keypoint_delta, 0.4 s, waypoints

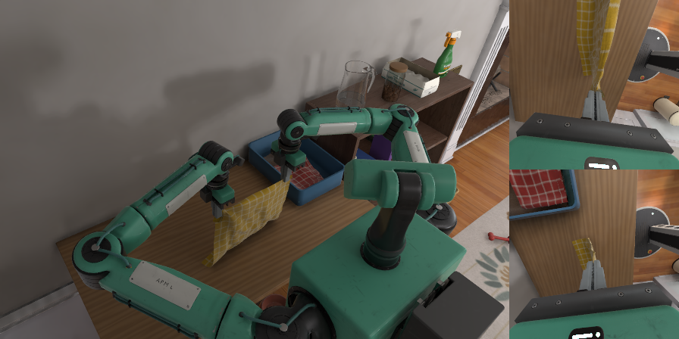R 134 903 992, 0 100 1, 62 1 -78, 2. L -74 899 825, 0 100 0, 62 0 -79, 2. Base. Camera 1158, 3 66 75, 100 -4 0

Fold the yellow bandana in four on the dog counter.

R510521487497499504503499497 L510520487503500496497500503 B500500500
